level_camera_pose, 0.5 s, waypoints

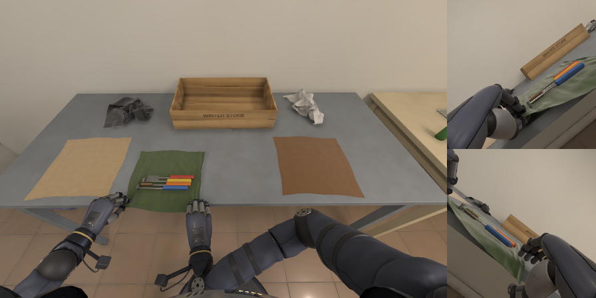R -100 611 219, -11 72 68, -12 -69 71, 51, tips 15 14 124, 21 80 125, 4 80 125, -13 80 121, -27 82 109. L -343 596 247, 15 79 60, -14 61 -78, 0, tips 14 -47 122, 22 -55 126, 4 -54 125, -12 -49 122, -27 -51 110. Base. Head 0 50. Camera 615, 0 77 64, 100 0 0
R475653305489572568488431571051t500500500i500500500m500500500r500500500l500500500 L414649312515579560486561422000t500500500i500500500m500500500r500500500l500500500 B500500500 E500500

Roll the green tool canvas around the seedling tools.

R474653313488571570489429570054t500498500i500501500m500501500r500501500l500501500 L414649312516579559485561422000t504483492i498515493m500505497
